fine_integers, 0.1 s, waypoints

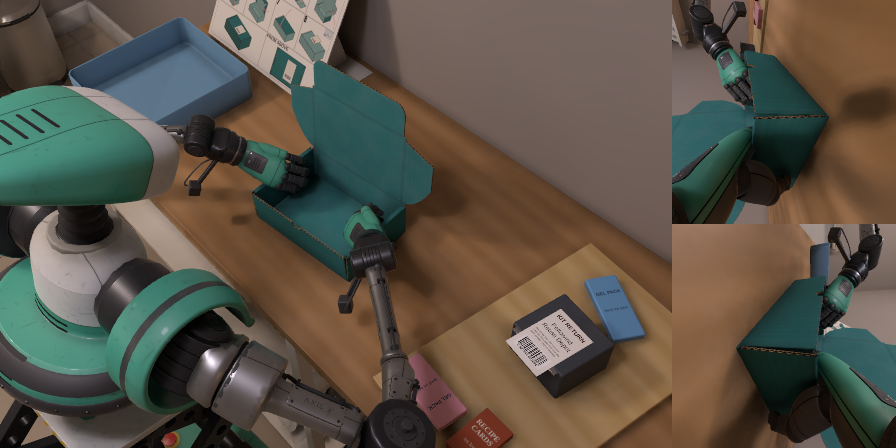R 541 -133 27, 71 -2 -70, 2 100 0, 37, tips 15 23 125, 21 78 125, 4 72 125, -13 71 121, -28 72 109. L 539 114 26, 68 2 -73, -5 100 -1, 4, tips 11 -43 122, 21 -62 124, 5 -63 125, -13 -63 122, -28 -64 109. Base. Camera -132 -768 1157, 43 49 -76, 70 -72 -6
54136,-13321,2671,267,23506,-96,3658,1522,2336,12454,2120,7753,12521,392,7236,12539,-1271,7098,12140,-2795,7240,10921,53944,11398,2611,-596,23865,79,413,1143,-4346,12231,2086,-6221,12395,465,-6297,12523,-1255,-6344,12163,-2753,-6358,10930,0,0,0

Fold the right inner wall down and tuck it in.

54194,-13406,2691,266,23514,-100,3309,1515,2799,12438,2099,7820,12520,384,7384,12510,-1269,6675,12140,-2789,6807,10918,54010,11617,2024,-586,23656,109,0,1664,-6741,11036,2039,-5373,12090,407,-5658,12259,-1172,-5832,11981,-2720,-6153,10896,-17,40,0
